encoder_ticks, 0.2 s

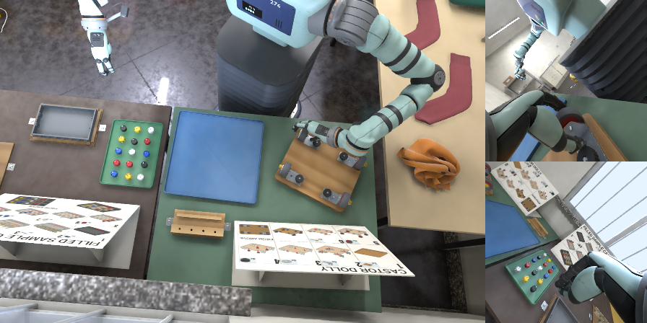R joints 47 102 -42 123 101 -37 16, 472 -297 212, 14 9 -99, 81 57 17, 0, tips 9 36 102, 19 38 104, 2 42 106. L joints -20 62 6 125 131 -79 -57, 251 281 46, 1 -27 -96, -4 96 -27, 53, tips 12 -10 105, 15 -75 105, 5 -76 105. Torso joints 208. Base. Camera 779 284 1065, -31 -12 -94, -52 85 6
2588,3205,1565,3452,3202,1628,2228,0,9,36,102,19,38,104,2,42,106,1819,2756,2116,3472,3543,1150,1396,53,12,-10,105,15,-75,105,5,-76,105,208,0,0,2048

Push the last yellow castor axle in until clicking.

2589,3205,1566,3452,3201,1627,2230,0,9,37,102,18,37,104,3,41,105,1818,2756,2116,3470,3544,1149,1394,52,13,-6,105,17,-71,105,4,-70,105,208,0,0,2048
